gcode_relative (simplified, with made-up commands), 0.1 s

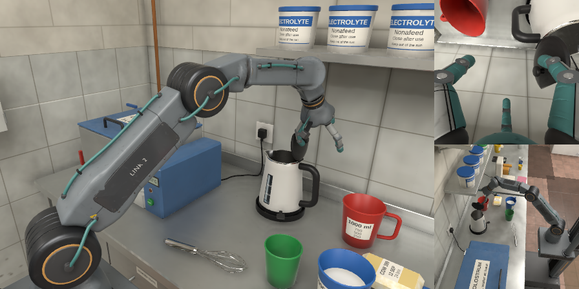R 786 -195 321, 56 -7 -82, 40 89 20, 118, tips 0 -67 146, 58 33 147, -58 33 147. Camera -118 -526 659, 71 60 -37, 64 -77 0

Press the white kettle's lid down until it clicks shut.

G91 G1 X1.7 Y11.8 Z0.0 A-1.2 B0.4 C1.7 S118.5
